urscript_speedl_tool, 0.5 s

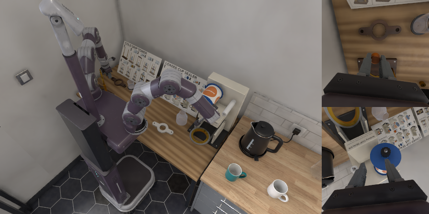R 270 963 771, 17 69 71, -76 -37 54, 52. L -442 1214 1342, 0 99 15, 62 12 -77, 25. Base. Camera 1352, -1 77 64, 100 1 0

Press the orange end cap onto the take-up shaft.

speedl(in_tool([0.000, -0.002, 0.000, 0.00, 0.00, 0.00]), a=5) # right
rq_move(113) # right
speedl(in_tool([0.164, 0.166, -0.079, 0.47, 0.50, 0.87]), a=5) # left
rq_move(222) # left
set_base([0.000, 0.000, 0.000])
